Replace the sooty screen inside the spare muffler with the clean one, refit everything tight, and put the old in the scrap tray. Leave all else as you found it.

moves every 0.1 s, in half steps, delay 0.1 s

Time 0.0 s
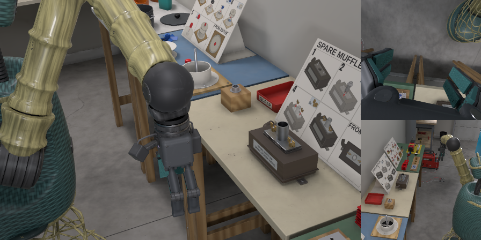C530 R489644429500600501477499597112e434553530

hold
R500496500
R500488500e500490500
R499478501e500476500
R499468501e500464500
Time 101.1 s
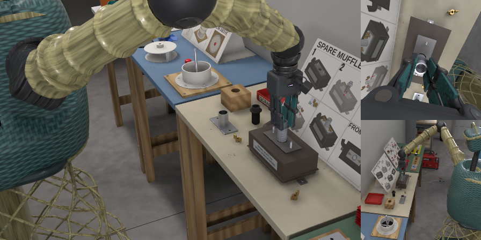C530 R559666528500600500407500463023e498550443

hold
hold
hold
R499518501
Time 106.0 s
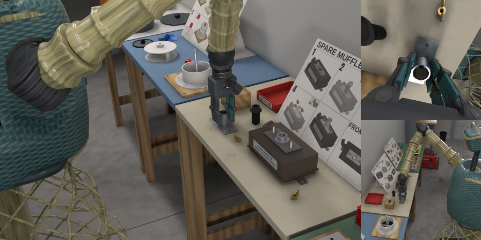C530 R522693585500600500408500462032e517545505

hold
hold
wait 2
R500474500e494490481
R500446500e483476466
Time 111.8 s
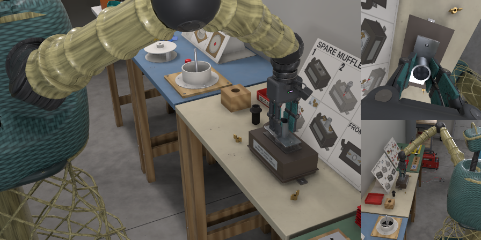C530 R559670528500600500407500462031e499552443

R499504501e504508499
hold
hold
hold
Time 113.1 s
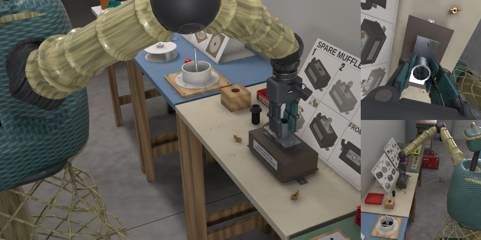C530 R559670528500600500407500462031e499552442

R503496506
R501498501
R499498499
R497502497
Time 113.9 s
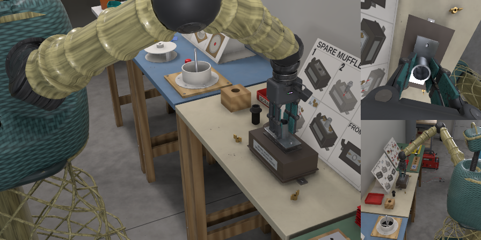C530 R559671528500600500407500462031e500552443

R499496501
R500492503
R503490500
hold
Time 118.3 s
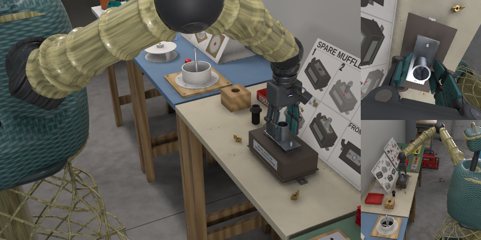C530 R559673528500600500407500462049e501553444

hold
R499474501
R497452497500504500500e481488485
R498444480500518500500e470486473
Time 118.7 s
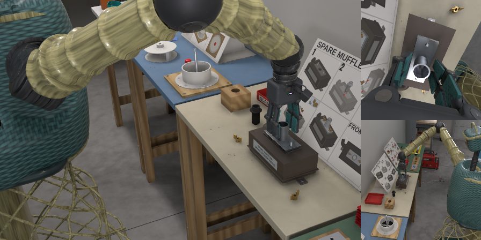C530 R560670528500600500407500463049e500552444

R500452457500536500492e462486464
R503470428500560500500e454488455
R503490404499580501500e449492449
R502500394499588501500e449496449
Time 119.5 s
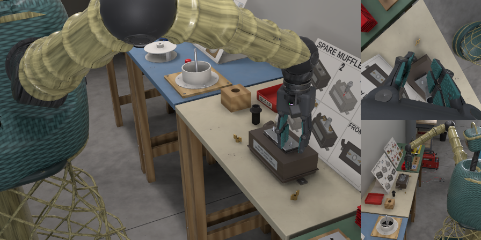C530 R560663495500600501418499557041e481549425

R501570459497536500500
R500584482497516500500
R500584494e535526512
R499570501e531528507
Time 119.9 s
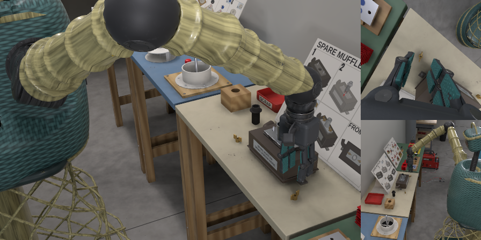C530 R560678487500600500433500575041e482552424

R499552501500500500500
R499528501
hold
hold
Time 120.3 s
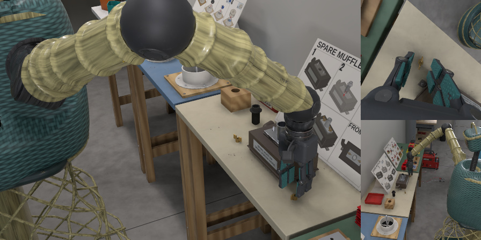C530 R560688486499600500434500575041e488556426

hold
R501516501500500500478
R500530503500502500500
R500532503
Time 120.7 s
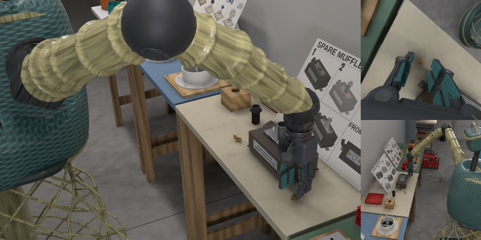C530 R560690487499600500434500575037e488557426

R499522501
R499512501
R499504501
hold
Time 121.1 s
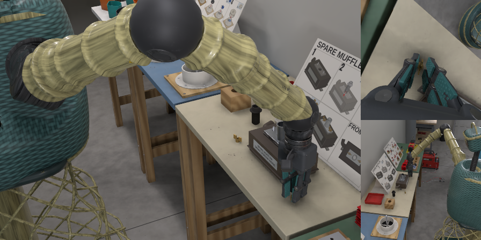C530 R560695487500600500434500575019e491558428

R499500501500500500482
hold
hold
hold
hold
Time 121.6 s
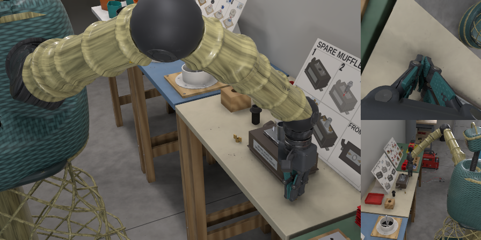C530 R560695487500600500434500575003e491558428

hold
R500474500e486492491
R500444500e471482483
R499416501e461472481
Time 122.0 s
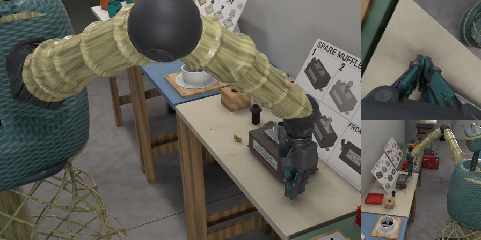C530 R560692487500600500434500575003e490558427

R497402503500498500500e456464483
R500394506500488500500e457466485
R499398511499474501500e463474485
R502418523499444501500e478494487
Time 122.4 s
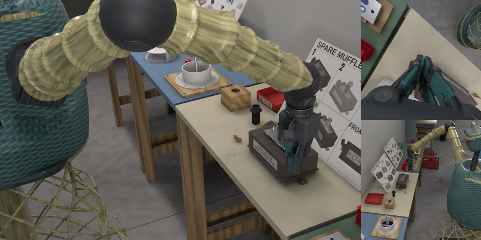C530 R560671487501600501430500571003e481551423

R504442531499416501500e495512488
R505466536499402501500e508522491
R505484536500400500500e516526494
R504496537500398500500e520530495
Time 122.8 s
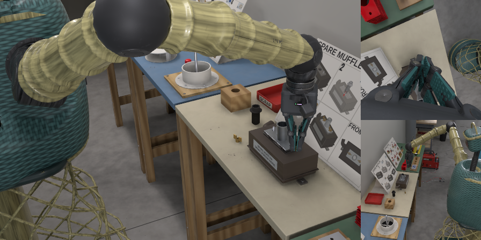C530 R561660494500600500402500517003e479552421

R504496537500398500500e520528498
R504498537500398500500e520524501
R504500537501398499500e521524503
R502500536501398499500e521520505
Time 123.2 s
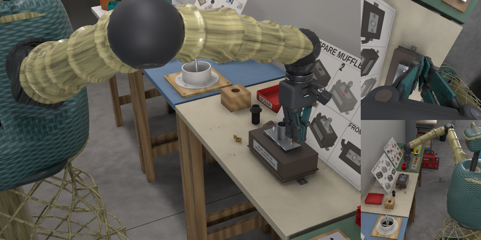C530 R562659501500600500417500445003e483558421

R504500534500398500500e521516508
R504498537500398500500e522518510
R504500537500398500500
R502500536500398500500
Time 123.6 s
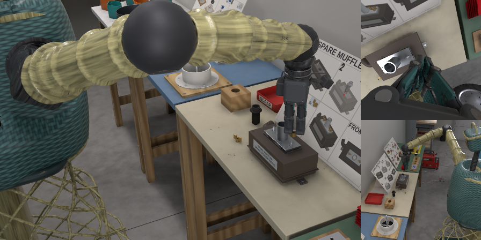C530 R563659509500600500478500402003e488562423

R502502536500398500500e522514513
R502516536500400500500e526520514
R504534531500410500500e527522516
R503544521503440500500
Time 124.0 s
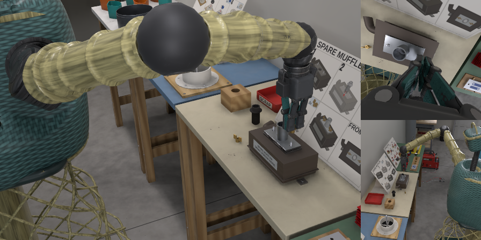C530 R564662516500600499550499413003e493564426

R499544511503470500500
R498526504
R499508501
R499500501500500500500
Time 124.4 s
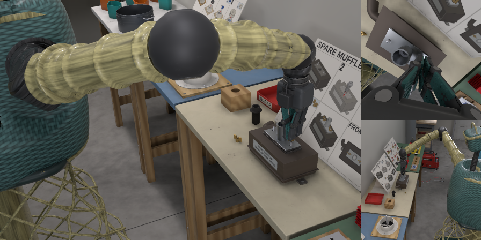C530 R564669518500600500567500426003e497568429

hold
hold
R499500501
R497504500
R497508500
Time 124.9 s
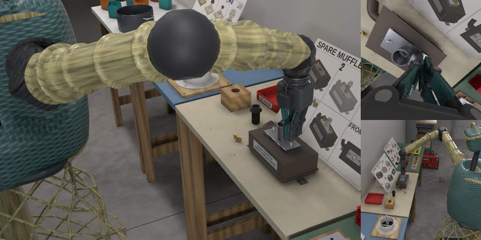C530 R564670518500600500567501426003e497568429

R499512501
hold
hold
R499498501
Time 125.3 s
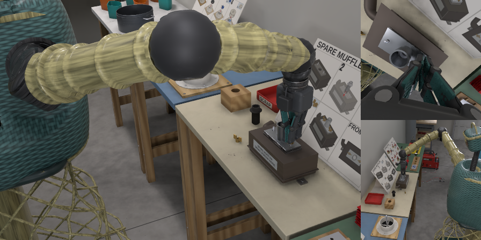C530 R564672518500600500567501426003e498568429

hold
hold
R499506501
R499512501499506499500
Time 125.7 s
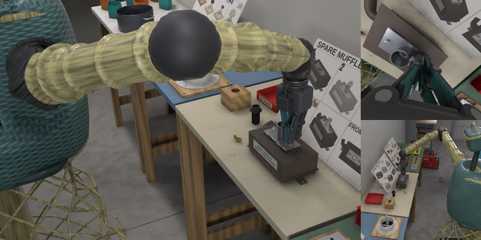C530 R564672518500600500567500426003e498568429

R500508500499544499500
R500502500500584500500e500486508
R499502499501604501500
R499502499500606500500
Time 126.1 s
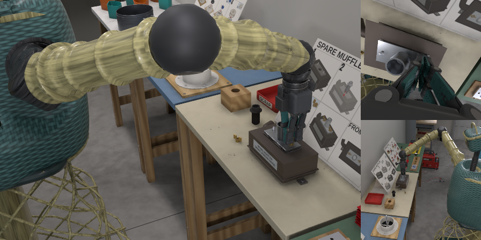C530 R564673518500600500532500405003e498566430

R499502499500606500500e499476514
R499502499500608500500
R499502499500608500500e498472518
R497502500500608500500
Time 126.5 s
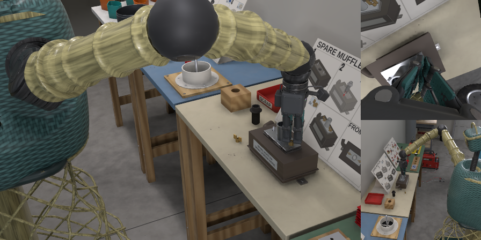C530 R564673518500600501454501411003e498561433

R497502500499606501500e500468524
R497502500499606501500
R497502500500608500500
R496502501500610500500e497460532
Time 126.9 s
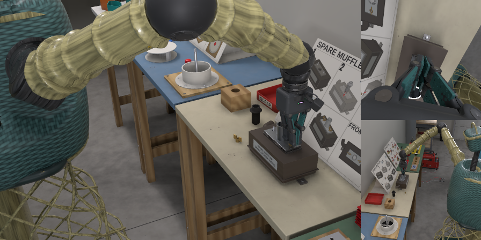C530 R564673517500600500405500470003e497554438

R496502501500610500500
R496502501501610501500
R496502501501612501500e497454548
R496502501500614500500
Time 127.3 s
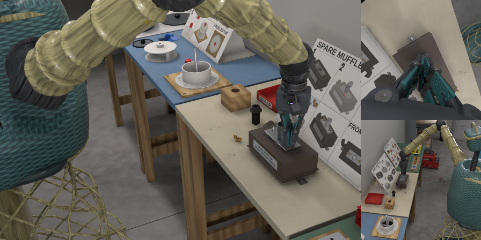C530 R563673517500600500413500549003e497544447

R497502503500612500500e496452562
R497502503500578500500
R497502503500534500500
hold
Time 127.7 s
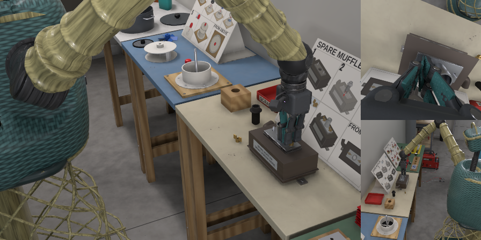C530 R563673518500600500462500593003e496535458

hold
R497502500500498500511
hold
hold
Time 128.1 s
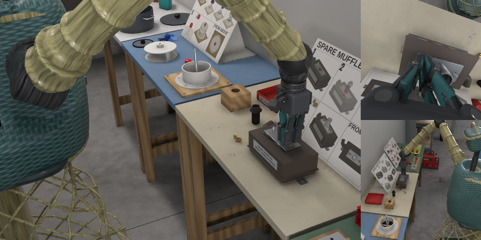C530 R563673518500600500463500593012e496534459

hold
R501498501500496500500
R500482500500462500500
R500464497500416500500e487528437
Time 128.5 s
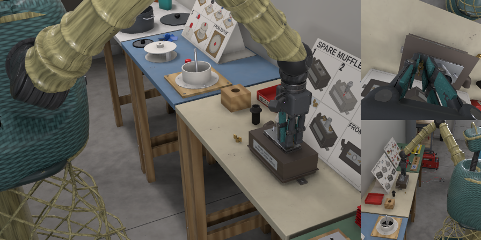C530 R563673518500600500459500591017e496535459

R503470495500392500500e492544424
R507490493500390500500e502554436
R509502498500390500500e506554449
R503502500500390500500e505550455
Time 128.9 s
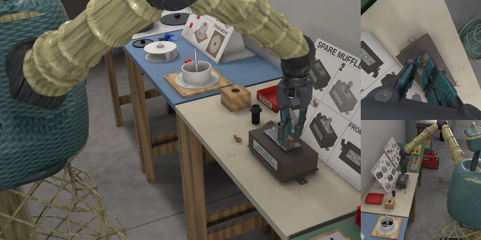C530 R564669516500600500407500537017e494543445

R499500501499390499500
R497500500499392499500e503542465
R499500501500392500500
R499500501500392500500e502540472
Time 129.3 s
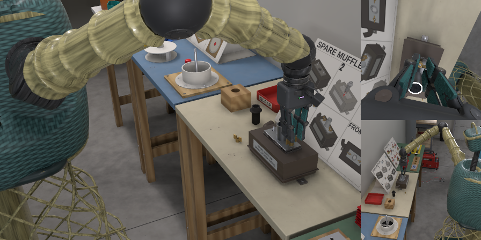C530 R564669516500600500409500458017e495552437

R499500501500394500500
R498500504500394500500e504534480
R500498508500392500500
R501502510500392500500e508530488
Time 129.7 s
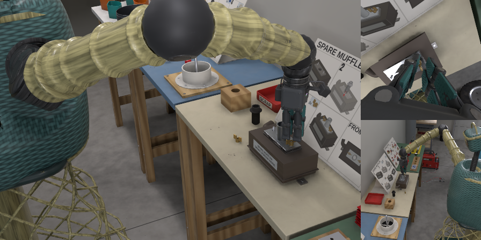C530 R564669517500600500467500405017e496560432

R500508508500394500500e509528492
R500514506500412500500e507526493
R498518504500452500500
R499518501500500500483
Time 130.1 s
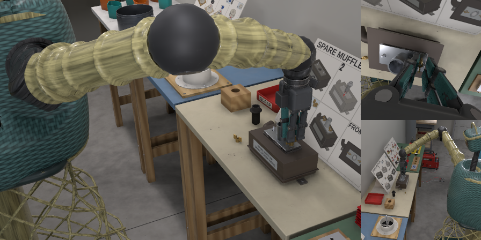C530 R564671518500600500535500406017e497566430

R499512501500554500500
R500504500500590500500e500482508
R499498499499604499500
R499498499499606499500e496474514
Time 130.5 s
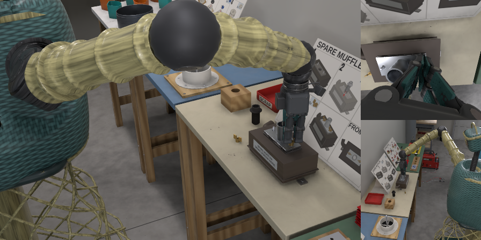C530 R564673518499600500492500400003e498565431

R499498499500606500500
R499498499500606500500
R497498500500606500500e497466521
R497498500500606500500
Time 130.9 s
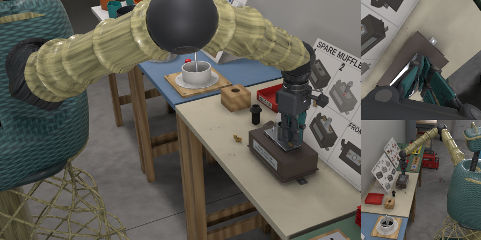C530 R564673517500600500424500435003e497558435

R497498500500608500500e497462527
R496498501500610500500
R496498501500610500500e497458535
R496498501500610500500
